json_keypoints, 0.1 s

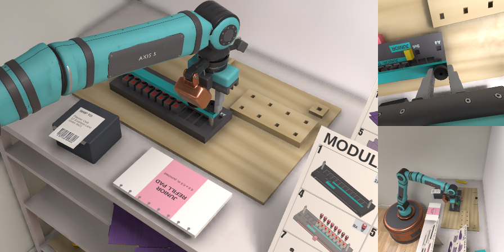R 767 -235 924, 0 0 -100, -5 -100 0, 26. Camera -62 -721 1820, 59 39 -71, 55 -84 -1
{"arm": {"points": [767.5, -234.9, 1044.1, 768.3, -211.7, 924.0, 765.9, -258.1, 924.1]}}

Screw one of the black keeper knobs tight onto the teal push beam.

{"arm": {"points": [767.6, -234.9, 1042.5, 768.2, -215.6, 922.6, 765.9, -254.1, 922.5]}}
